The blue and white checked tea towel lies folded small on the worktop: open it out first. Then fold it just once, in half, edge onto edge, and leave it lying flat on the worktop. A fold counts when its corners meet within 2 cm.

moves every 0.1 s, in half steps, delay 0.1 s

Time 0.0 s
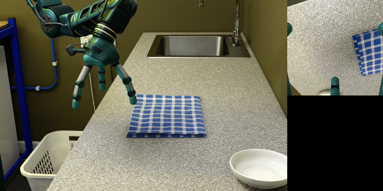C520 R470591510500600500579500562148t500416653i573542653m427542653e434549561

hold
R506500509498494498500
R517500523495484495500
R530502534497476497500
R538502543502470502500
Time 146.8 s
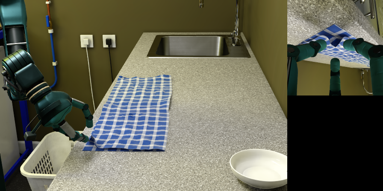C520 R454613504549580535475474593034t500474652i522513653m478513652e403596554

R498488498
R498498498498500502500
R500500500
hold
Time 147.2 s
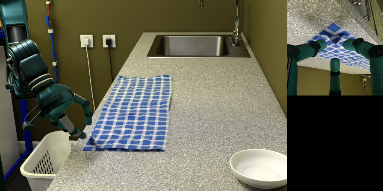C520 R453611503545583533477476594034t500474652i522513653m478513652e405596553

R505500503501502504500
R510500508498508511500
R515498513495512515500
R520498518493516522500
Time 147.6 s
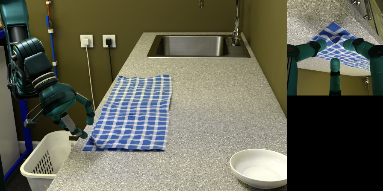C520 R455611504542585531481475595034t500474652i522513653m478513652e406596553

R523496521494520526500
R526496523494522526500
R526496523492522527500
R528498522492522527500
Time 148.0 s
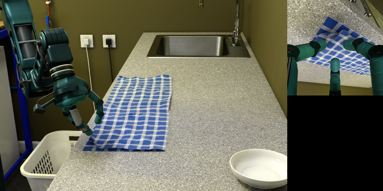C520 R460611509528594519502479598034t500474652i522513653m478513652e415595557

R528502522492524527500
R526510525491524525500
R526514525488526521500
R524516523488526521500
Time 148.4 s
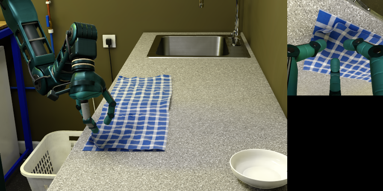C520 R464612513515598511520487597034t500474652i522513653m478513652e422594561

R523516521490524521500
R520514518492522518500
R513518511493518514500
R503524503496510509500
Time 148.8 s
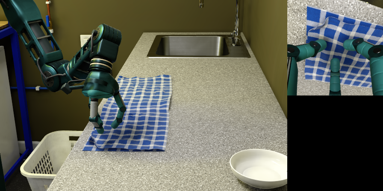C520 R469616517502600501539498592034t500474652i522513653m478513652e430593567

R493528497499506504500
R486530493
R481526490500500500500
R480518486
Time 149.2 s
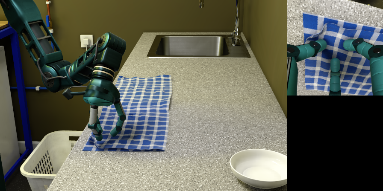C520 R466622516500600501541500591034t500474652i522513653m478513652e427595568

R478510486
R478504486
R478500485
R478500485
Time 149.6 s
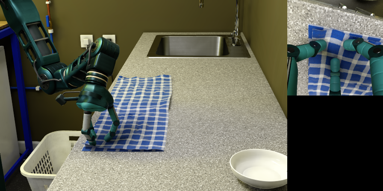C520 R462623513500600501541500591034t500474652i522513653m478513652e425596567

R478500485
R478500486
R483502489
R493504495
